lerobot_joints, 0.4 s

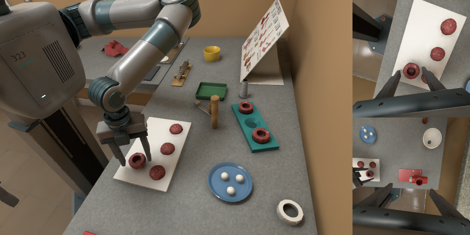R joints -14 128 22 115 -54 79 -147, 463 -408 1182, 0 0 -100, 0 -100 0, 128. L joints 97 4 -106 114 -90 73 50, 431 -78 908, 0 0 -100, 85 53 0, 74. Torso joints 710. Base. Camera 760 -346 1420, -37 64 -67, 91 40 -12
{"right_j1.pos": -13.6, "right_j2.pos": 128.3, "right_j3.pos": 22.3, "right_j4.pos": 114.5, "right_j5.pos": -54.0, "right_j6.pos": 79.3, "right_j7.pos": -146.7, "right_grip.pos": 100, "left_j1.pos": 96.8, "left_j2.pos": 4.3, "left_j3.pos": -106.2, "left_j4.pos": 113.6, "left_j5.pos": -90.1, "left_j6.pos": 72.8, "left_j7.pos": 50.3, "left_grip.pos": 57, "t1.pos": 710.5, "forward.pos": 0.0, "left.pos": 0.0, "turn_left.pos": 0.0}

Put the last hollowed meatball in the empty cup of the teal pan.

{"right_j1.pos": -13.6, "right_j2.pos": 128.3, "right_j3.pos": 22.3, "right_j4.pos": 114.6, "right_j5.pos": -54.0, "right_j6.pos": 79.2, "right_j7.pos": -146.6, "right_grip.pos": 100, "left_j1.pos": 96.1, "left_j2.pos": 4.2, "left_j3.pos": -106.8, "left_j4.pos": 113.4, "left_j5.pos": -91.0, "left_j6.pos": 72.4, "left_j7.pos": 50.6, "left_grip.pos": 57, "t1.pos": 710.6, "forward.pos": 0.0, "left.pos": -0.1, "turn_left.pos": 0.0}
